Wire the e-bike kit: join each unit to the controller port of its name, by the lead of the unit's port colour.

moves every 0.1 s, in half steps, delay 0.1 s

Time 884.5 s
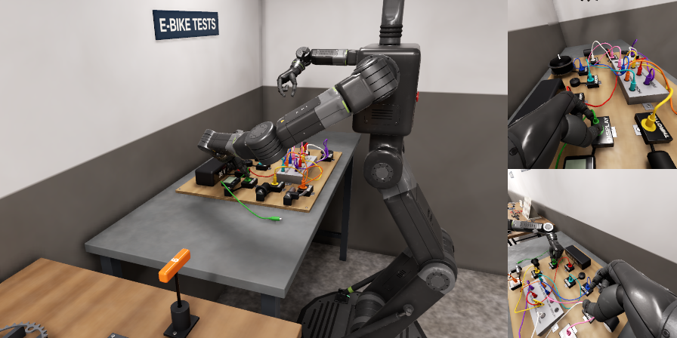C520 R536574694509582443401500484013t515528624i515566625m506543574r490540566l479539559e627536696 L490632598547588500490505401000t522462623i516442626m506455563r490457556l478458551e508577515

hold
hold
L503500495t499482493i504521492
Lt501500500i500501500
L502500494t500501500i499499500
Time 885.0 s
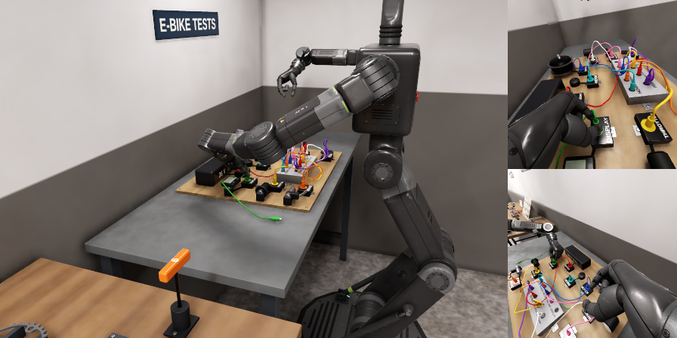C520 R537574694509582443401500484013t515528624i515566625m506543574r490540566l479539559e627536696 L490632598547588500490505401000t522462623i519441626m506455563r490457556l478458551e508577514

L503500495t500501499i498499499
Lt500501499i499499499
Lt500502500i499499499
Lt497505501i499497500m500502503r500501502l501502502
L501498498500498500500t495505501m500501503r500502506l500501502e495492497
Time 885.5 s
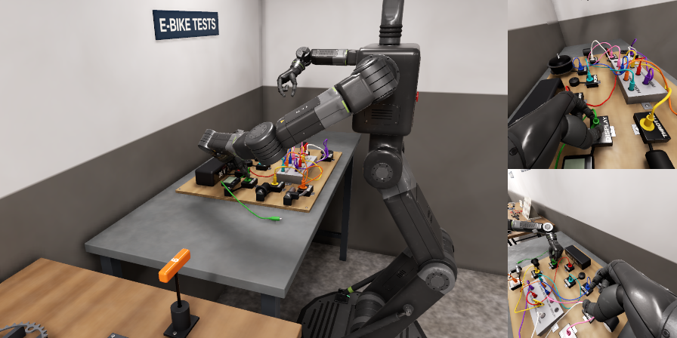C520 R537574694509582443401500484013t515528624i515566625m506543574r490540566l479539559e627536696 L490632598547588499490504401004t522465623i515438625m506455563r490457556l478458551e508577514

L502496497500488504500t495504501m500501507r500501505l501502506e496494476
L502494497496474509500t496502501i500500499m500499505r500501503l500500504
L505492496495464511500i500501500m500500503r500500502l500501502
L508494495494458513500m500500502r500500502l500500502
L509492497494458513500t499500500m500500502r500500502
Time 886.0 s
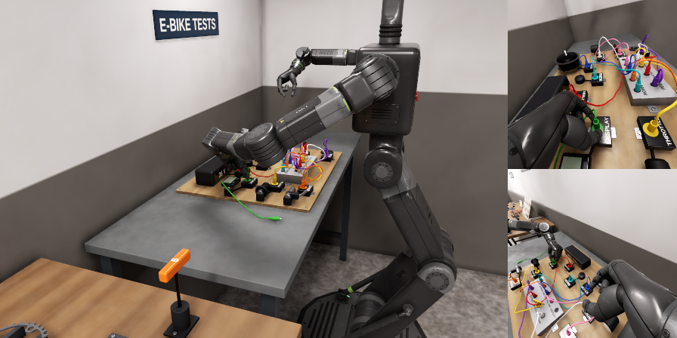C520 R537574694509582443401500484013t515528624i515566625m506543574r490540566l479539559e627536696 L490632598542591505507501400009t516470625i515436626m507456570r490459562l478460556e507576504

L508490498493458515500m500500502r500500502
L507488497494458517500m500500502r500500502l500500502
L507484497493460519500m500500502
L508480498491468521500m500500502r500501501
L506476502490476522500r500501501l501501501
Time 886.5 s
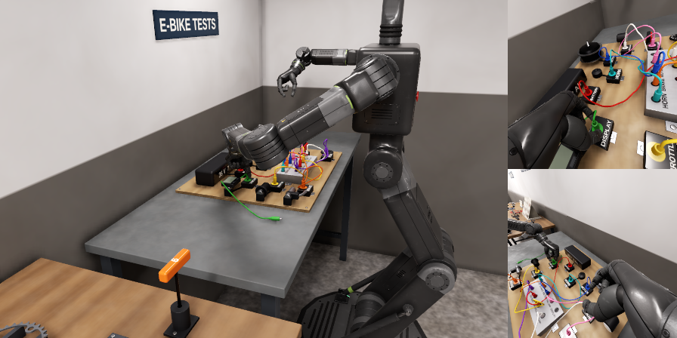C520 R537574694509582443401500484013t515528624i515566625m506543574r490540566l479539559e627536696 L491630598526596511540499408008t515470625i515436626m507456573r490459565l478460559e507573495

L504484500493486515500
L501492498
L499498497499498502500
hold
hold
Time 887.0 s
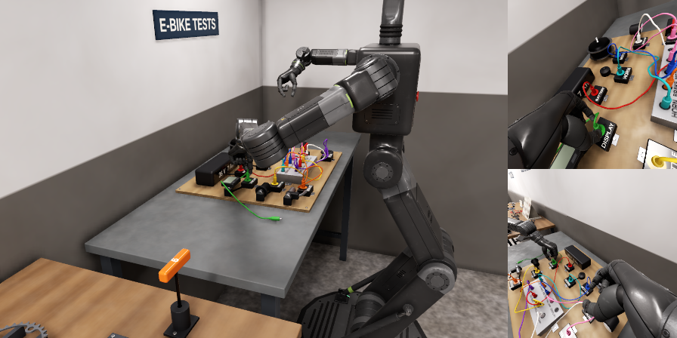C520 R537574694509582443401500484013t515528624i515566625m506543574r490540566l479539559e627536696 L491627598517598509548499412008t515470625i515436626m507456574r490460566l479461560e507572495

hold
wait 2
Lt500495500i501506500
L503498499
Lt500495500i501506500
Lt500499499i500503499
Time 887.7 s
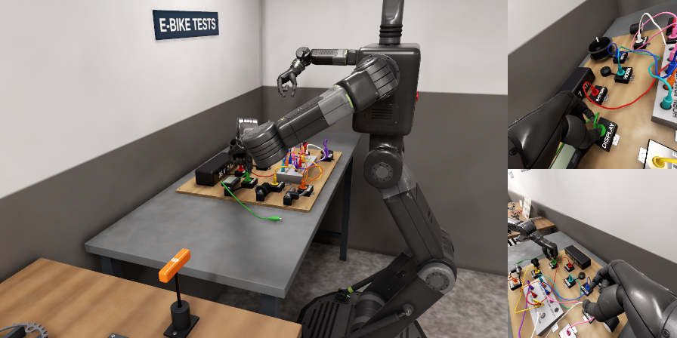C520 R537574694509582443401500484013t515528624i515566625m506543574r490540566l479539559e627536696 L492627598517598509548499412001t515465625i516442626m507456574r490460566l479461560e507572495

Lt500494498i500507498m500500499r500500499l500500499
Lt500498500i500501500m500500501r499500500
Lt500498500i500502500
Lt500493498i501508497m500500498r500499498l500499498
Lt501487495i502515494r501500497l501500497
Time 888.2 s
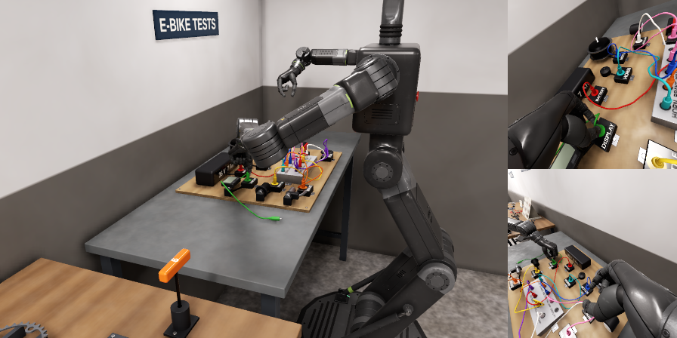C520 R537574694509582443401500484013t515528624i515566625m506543574r490540566l479539559e627536696 L492627598517598509548499412000t515463624i516445625m507456574r490460565l479461559e507572495

Lt501488496i502513495m500500497l501500497
L500500496t501488496m500500497r500500497l501499497
L499502494t501488496i502513495m500500497r500500497l501500498
L500504493m500500497l500500498
L500506493m500500497r500500497l500500498
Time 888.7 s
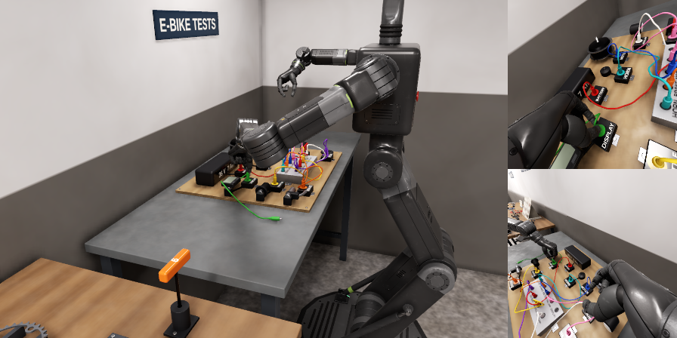C520 R537574694509582443401500484013t515528624i515566625m506543574r490540566l479539559e627536696 L491627598517598509548500412000t515462624i516446625m507456569r491460561l479461555e507572495

L500506493
Lt501489496i502512495m500500497r499499497l500499498
hold
Li502511496m500500497
Lt501488496i502512495m500499498r500499499l500499499
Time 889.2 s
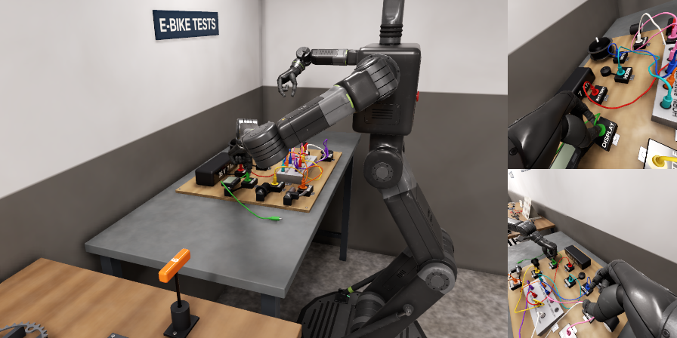C520 R537574694509582443401500484013t515528624i515566625m506543574r490540566l479539559e627536696 L491628598517598509548500412000t515463624i516447625m507455564r490459557l478459552e507572494

Lt501487496m500499498
Li502513495r500498499
L499508494
L496512495
L494512494
Lt501489496i502511496
L499512494i502510496
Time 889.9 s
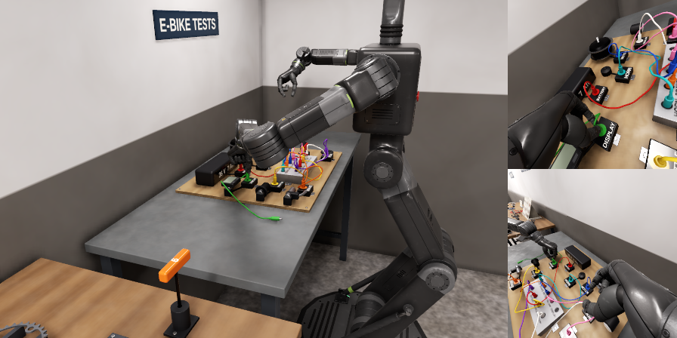C520 R537574694509582443401499484013t515528624i515566625m506543574r490540566l479539559e627536696 L491628598517598509548500412000t515463624i516447625m507455563r490457556l478459551e507572494

Lt501490497
hold
Lt501488496i502512495
Lt501487496
hold
L502514494
L502516494
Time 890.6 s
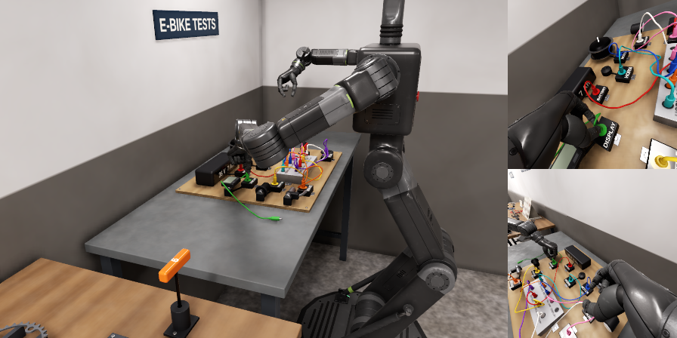C520 R537574694509582443401499484013t515528624i515566625m506543574r490540566l479539559e627536696 L491628598517598509548500412000t516463624i517447625m507455563r490457556l478459551e507572494

L502518494
L502518494
L502518494
L502518494498500499500
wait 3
L500512496
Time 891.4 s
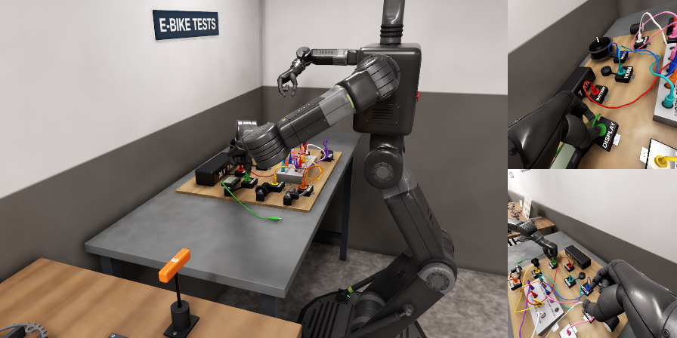C520 R537574694509582443401499484013t515528624i515566625m506543574r490540566l479539559e627536696 L491628598517598510548501412000t516463624i518448624m507455563r490457556l478459551e507573494

L500508496
L502504497
L502500497
L502500497
hold
hold
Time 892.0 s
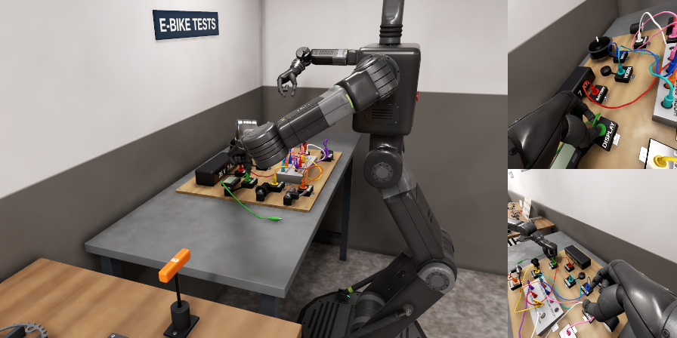C520 R537574694509582443401500484013t515528624i515566625m506543574r490540566l479539559e627536696 L491628598517598509548500412000t516463624i517448624m507455563r490457556l478459551e507573495

Lt501489496i501509496m500500501
L501500498t500496498i499501499m500500502r500501502l500500502
Lt499504500i498492501m500500506r500502507l501502507
Lt499507501i498489501m500501506r500502509l500501505
Lt500507501i499489501l500501503
Li499494500m499500502r500501503l500500502
Li500499500m499500502r500500501
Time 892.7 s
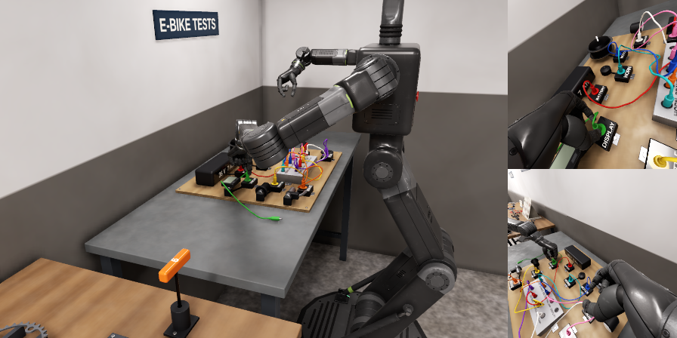C520 R537574694509582443401500484013t515528624i515566625m506543574r490540566l479539559e627536696 L491628598517598509548499412009t515470625i515436625m507456570r490460565l478460557e507573495

Lr500500501
Lt500499500m500500502l500500501
Lm500500502
Lm500500502
Lm500500502l501501501
L499498497503504495500
L498500496508510488500t500501500
L496504495510516480500
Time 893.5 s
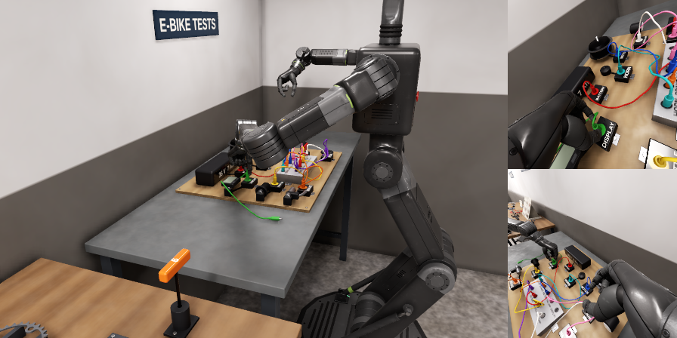C520 R537574694509582443401500484013t515528624i515566625m506543574r490540566l479539559e627536696 L491628598519598509547499412008t515470625i515436625m506456574r490460566l479461560e507572494

L496504495511520476500
L495504497512522474500
L497504498510524473500
L498504499510524473500
L498502499507526474500
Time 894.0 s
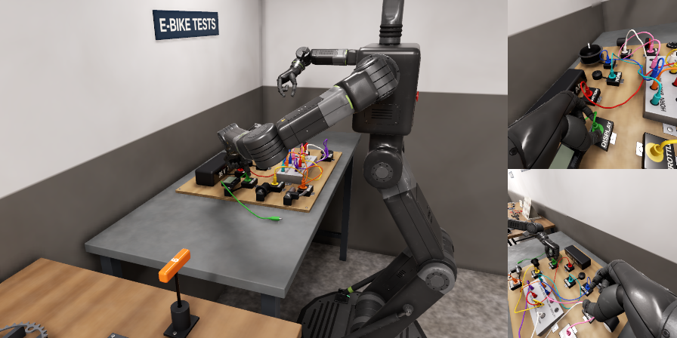C520 R537574694509582443401500484013t515528624i515566625m506543574r490540566l479539559e627536696 L491630598540591512530499405009t515471625i515436625m506456574r490460566l479461560e507574499

L498504499506526475500
L498504499505524477500
L498502499505518482500
hold
hold
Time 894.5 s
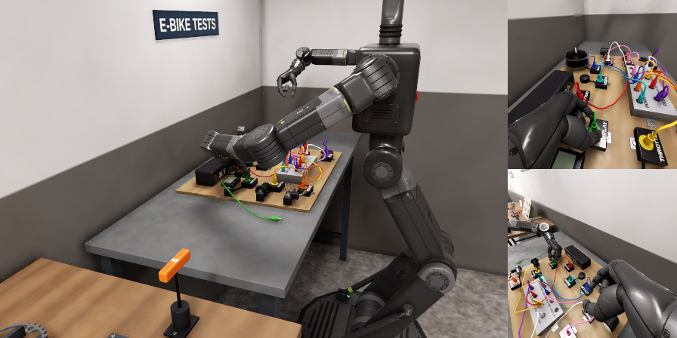C520 R537574694509582443401500484013t515528624i515566625m506543574r490540566l479539559e627536696 L491630598558581507512500401009t515471625i515436625m506456574r490460566l479461560e508577509

hold
hold
hold
L499498497t500496500i500502500
Lt500494500i500504500
Li500505500
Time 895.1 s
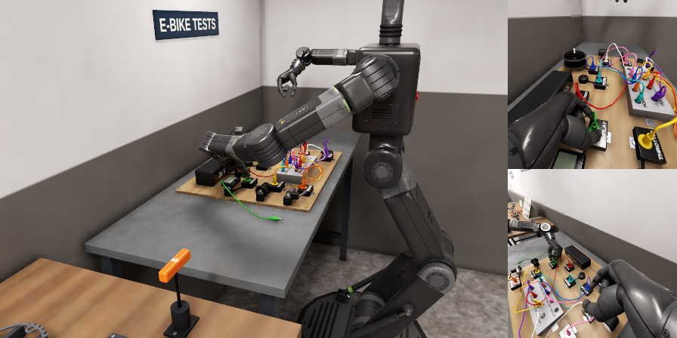C520 R537574694509582443401500484013t515528624i515566625m506543574r490540566l479539559e627536696 L490630598558581507512500401005t515468625i516438625m506456574r490460566l479461560e508577509

L500498496t500495500i500505500
hold
Lt502484494i503515494m500501499r500500498l500500499
Lt504469485i506530485m500500497r500500497l500500497
L501498498t506459476i509539475l501500497
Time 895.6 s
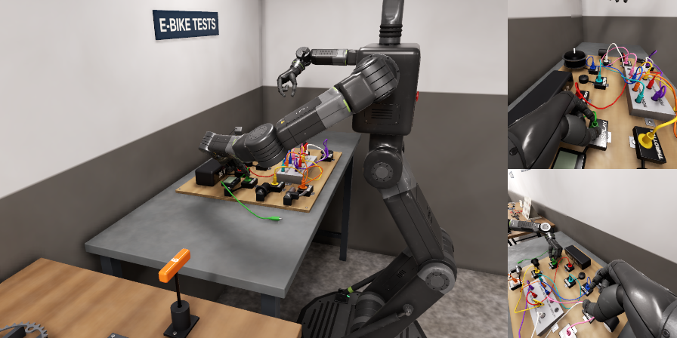C520 R537574694509582443401500484013t515528624i515566625m506543574r490540566l479539559e627536696 L490630598558581507512500401000t515463624i516442625m506456573r490460565l479461559e508577509

Lm500500497r500500497
Li509539475m500500497r500500497l501499497
Lm500500497r500500497
Lm500500497r500500497l500500498
Lm500500497r500500497l500500498
hold
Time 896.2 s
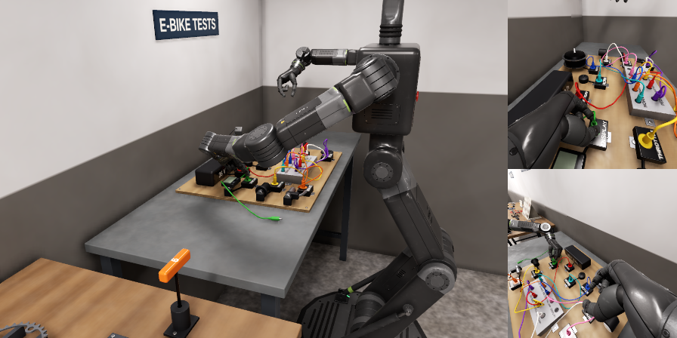C520 R537574694509582443401500484013t515528624i515566625m506543574r490540566l479539559e627536696 L490630598558581507512500401000t515462624i516441625m506456567r490460559l479460553e508577509

Li509540475m500500497r500499498l500499498
hold
Lm500500497
L500498496m500499498r499499499l500499499
L502502494
L502506494
L503510492r500499499
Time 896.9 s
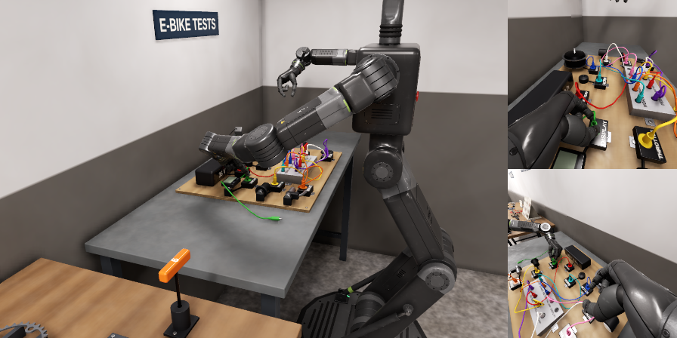C520 R537574694509582443401500484013t515528624i515566625m506543574r490540566l479539559e627536696 L490630597558581507512500401000t515461624i516441625m506455563r490459557l478459551e508577509

L503512492
hold
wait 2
L503514492t505463478r500499499
L504518491
L505522489e499502497
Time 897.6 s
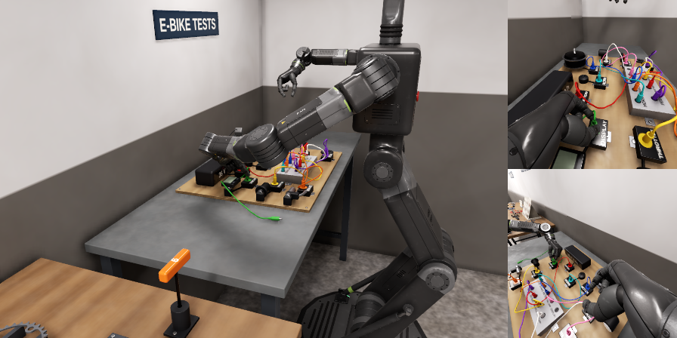C520 R537574694509582443401500484013t515528624i515566625m506543574r490540566l479539559e627536696 L490631597558581508512501401000t516461623i516441625m506455563r490458556l478459551e508578509

L505524489
hold
Lt505462478
hold
hold
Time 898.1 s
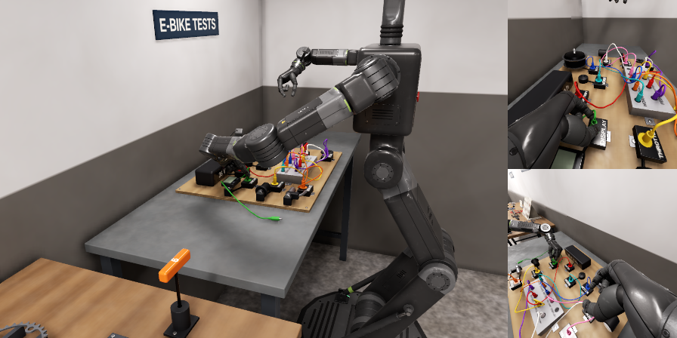C520 R537574694509582443401499484013t515528624i515566625m506543574r490540566l479539559e627536696 L491631597558581508512501401000t517460623i516440626m506455563r490457556l478459551e508577508

L503524488
L503528488
L504530486
L504530486
Lt501474482
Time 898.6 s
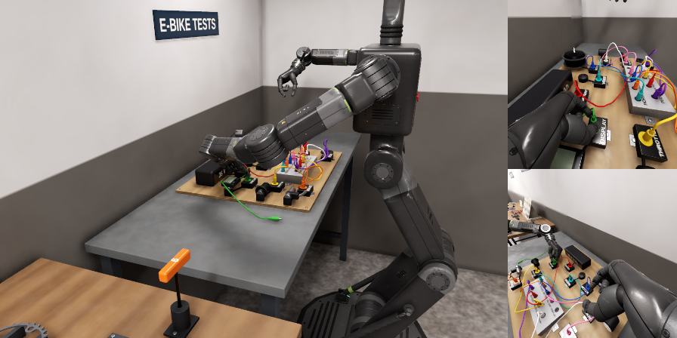C520 R537574694509582443401499484013t515528624i515566625m506543574r490540566l479539559e627536696 L491634596559581507512501401000t521449619i516444624m506455563r490457556l478459551e508578508

L495508492t500475483
hold
hold
hold
Li508536477
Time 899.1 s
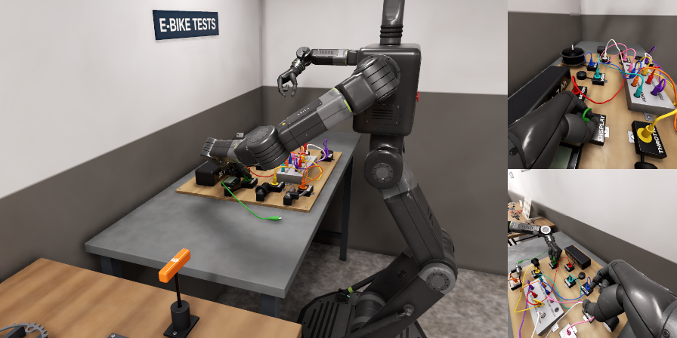C520 R537574694509582443401499484013t515528624i515566625m506543574r490540566l479539559e627536696 L492635596559581507512501401000t523448619i516445624m506455563r490457556l478459551e508579508

hold
Lt497479487i507531481l500499500
Lt496483491i506527486
Lt491510506i499494502m500502512r500502510l501503509
Lt491508505
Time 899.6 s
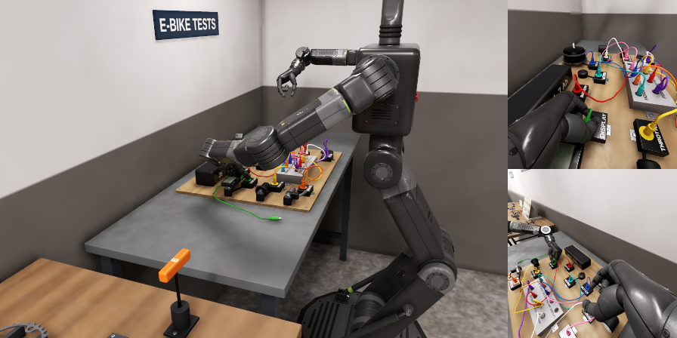C520 R537574694509582443401500484013t515528624i515566625m506543574r490540566l479539559e627536696 L491636596558581507512500401000t523450620i516446624m506455563r490457556l478458551e508578508

Lt492505504
Lt495499501r500500503l500500502
Lt497497500
Lt498488495i502513496m500500499r500500499l500499499
Lt501473485i506528486m500500497r500500497l500500498
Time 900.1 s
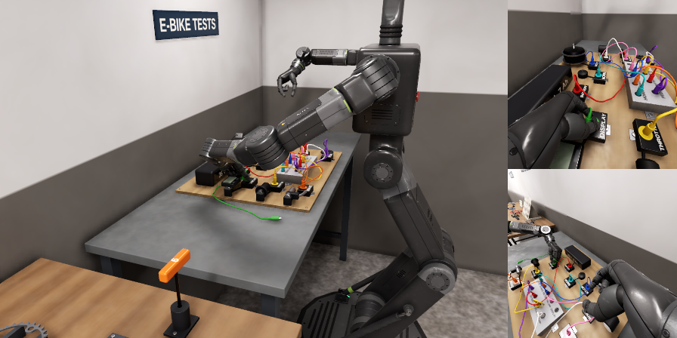C520 R537574694509582443401500484013t515528624i515566625m506543574r490540566l479539559e627536696 L491635595558581507512500401000t518455625i516441625m506457575r490460566l479461560e508578508

L503500499t504461473i509540474l501500497
L503490499t503463474m500500497r500500497l501500497
L504478498t502466478i508535478m500500497r500500497
L502464497t500471482i507533481m500500497r500500497l501500497
L499452497t498479488i505526487m500500497r500500497
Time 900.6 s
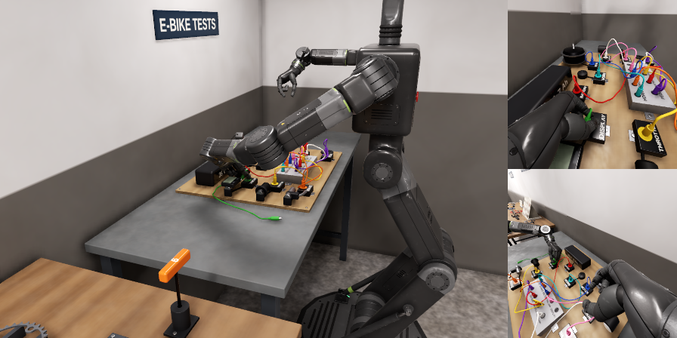C520 R537574694509582443401500484013t515528624i515566625m506543574r490540566l479539559e627536696 L491633595558581507512500401000t520450622i516444625m507456570r490460561l479461556e508577507

L499446497t497486493i503518492m500500497r500500497l500500498
L501448498m500500497l500500498
L501466498m500500497r500499497
Lm500500497l500499498
Lm500500497
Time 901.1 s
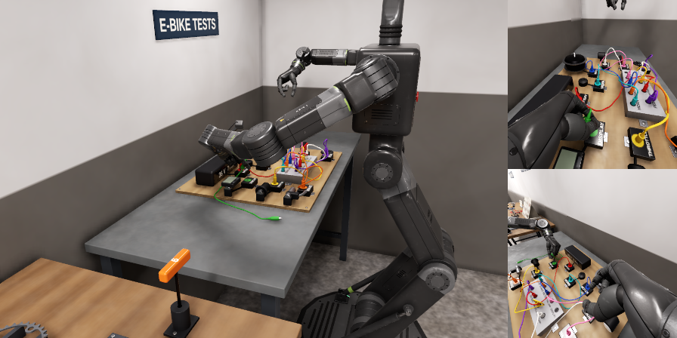C520 R537574694509582443401500484013t515528624i515566625m506543574r490540566l479539559e627536696 L491623596558581507512500401000t519452623i516444625m507456566r491459557l479461552e506574504

Lm500499498r499499499
L502498497l500499500
Lm500499499r499498499
Ll500499500
L497496493
L493492486500502500500
L482488469502504501500
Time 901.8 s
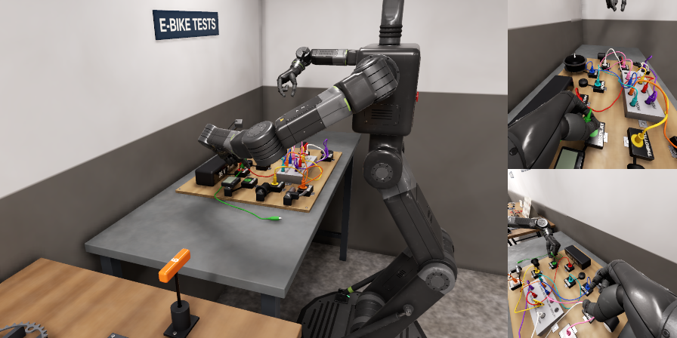C520 R537574694509582443401500484013t515528624i515566625m506543574r490540566l479539559e627536696 L490623595558581507512500401000t519452623i516444625m507455563r490457556l478459551e506574504

L472484451502506501500
L465484437502506501500e495482475
L466486431500506500500
L467492429499506502500
L470498428499508502500
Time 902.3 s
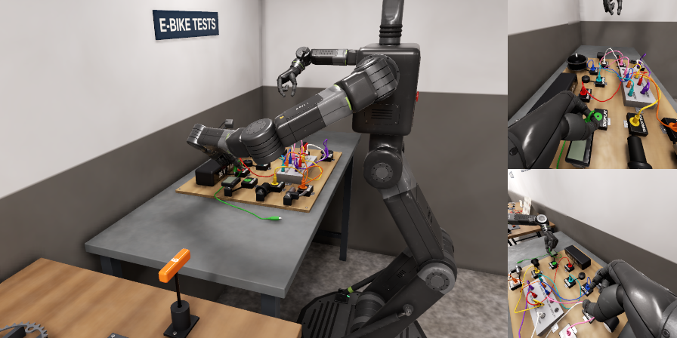C520 R537574694509582443401500484013t515528624i515566625m506543574r490540566l479539559e627536696 L483620581558581504507500400000t519452623i516444625m507455563r490457556l478459551e505571498

L472502429500508504500t499480490i504522490
L473504431500508504500t500475486i505527486
L484504451t501471483i506531483
Lt502467480i507534479
Lt502464477i508538476
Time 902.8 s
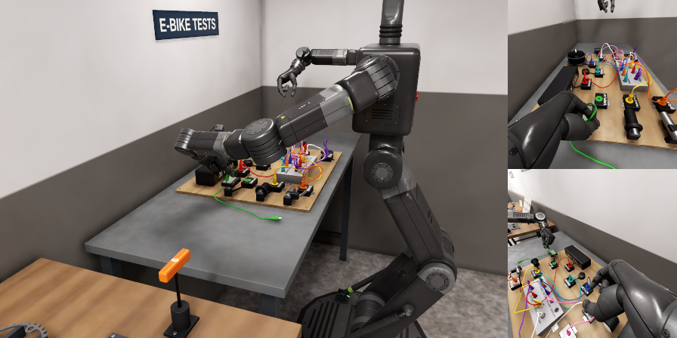C520 R537574694509582443401500484013t515528624i515566625m506543574r490540566l479539559e627536696 L477621568556583501502500400000t520451623i516444625m507455563r490457556l478459551e506570494

Lt502465476i509538475
L498494496
L491484487501502503500t500467477
L479470477501502506500i509538475
L466456464501504510500
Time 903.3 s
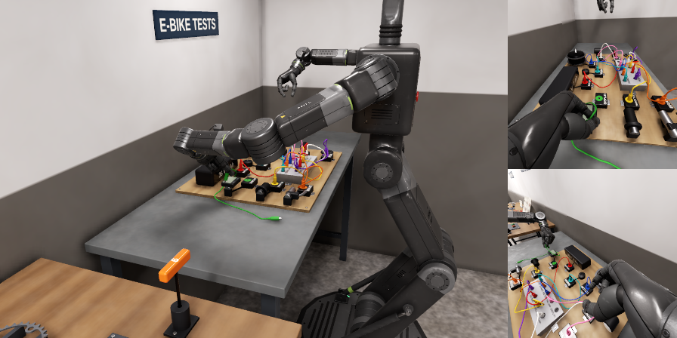C520 R537574694509582443401500484013t515528624i515566625m506543574r490540566l479539559e627536696 L475619566555584501501500400000t522448621i516444625m507455563r490457556l478459551e505568493

L458452451500506512500
L457462437500508514500
L461478427501510517500
L465498421500510519500t499472481i508535479l500499499
L472512418500508519500t497478487i506528485m500500499r500499499
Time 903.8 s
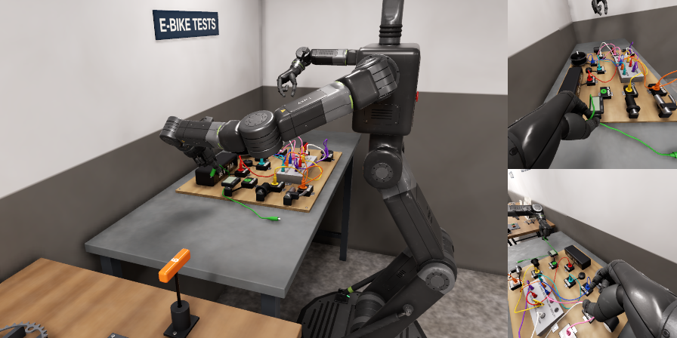C520 R537574694509582443401500484013t515528624i515566625m506543574r490540566l479539559e627536696 L465612552544590498495500400000t522448621i516444625m507455563r490457556l478458551e504563488

L475524417501508517500t496486493i504521491m500499498l500499499e511492464
L477530418503508518500t495488494i503518492m500500499
L477534421503508518500t496484492i504521490
L482540424503508518500t498480490i505524489m500501501
L482546429503508518500t497485493i503519492
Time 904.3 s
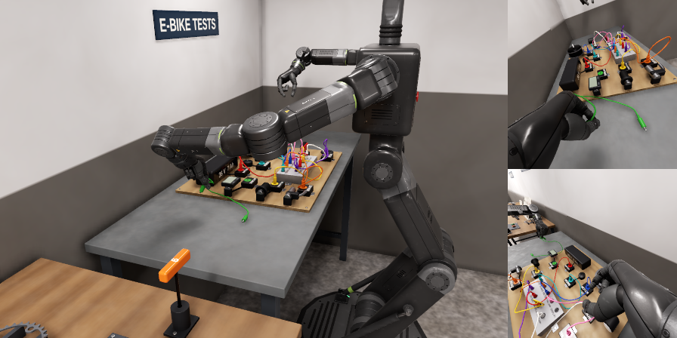C520 R537574694509582443401500484013t515528624i515566625m506543574r490540566l479539559e627536696 L459620533530595497489501401000t520451623i516444625m507455562r490456555l478457550e507563480

L485554431501510520500
L486558436501510520500r500500501l501501501
L489556443501508517500
L492546457501506513500
L494530472502504508500
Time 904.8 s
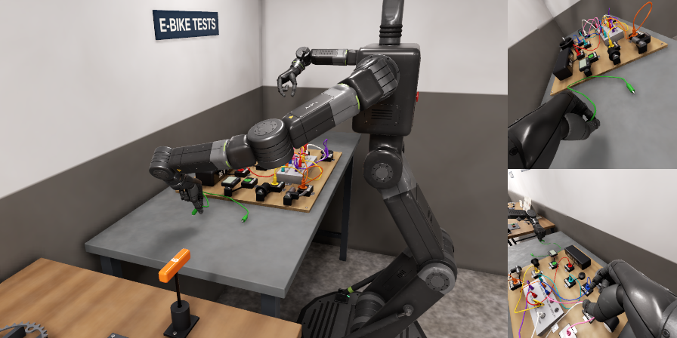C520 R537574694509582443401500484013t515528624i515566625m506543574r490540566l479539559e627536696 L455633519515599497482500402000t520451623i516443625m507455562r490456556l478458551e510566477

L499516487
hold
hold
hold
hold
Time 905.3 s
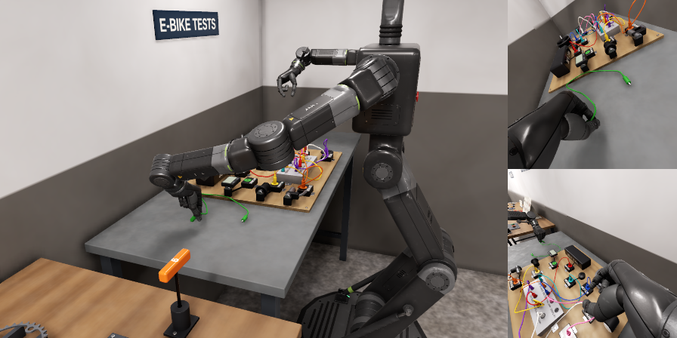C520 R537574694509582443401500484013t515528624i515566625m506543574r490540566l479539559e627536696 L454636517514599497481500402000t520451623i516443625m507455562r490456556l478458551e510567477

L501498498501490503500
L501500498501478503500
L502500497500468504500
L504502498501462506500e526494448
L504502498501460506500
L504504498501458506500
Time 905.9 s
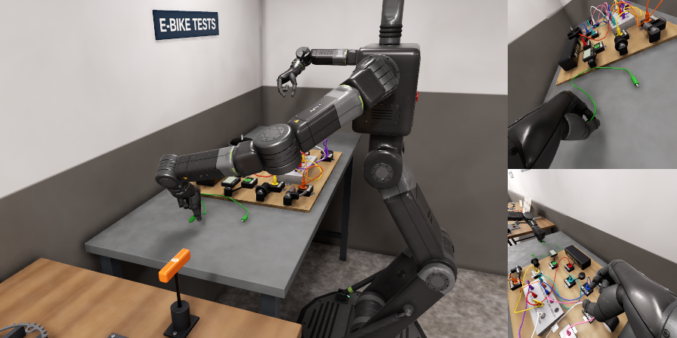C520 R537574694509582443401500484013t515528624i515566625m506543574r490540566l479539559e627536696 L454636517511599500503500400000t520451623i516443625m507455562r490456556l478458551e516567467

L504506500501460506500
L504510500499462509500
L506518502498472511500
L507524500497482512500
L507526500498490511500
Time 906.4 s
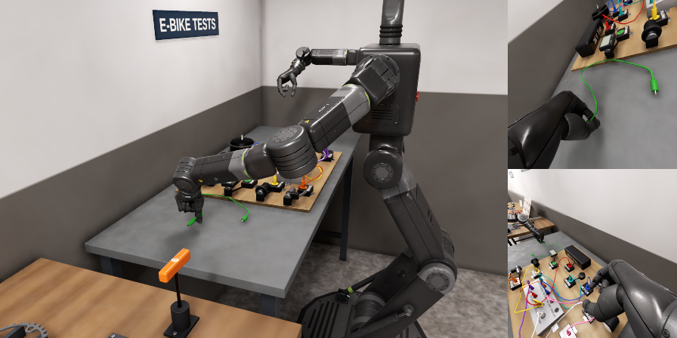C520 R537574694509582443401500484013t515528624i515566625m506543574r490540566l479539559e627536696 L455639518504600502532500405000t520451623i516443625m507455562r490456556l478458551e522566459

L504520500497494508500
L504512500
hold
hold
hold
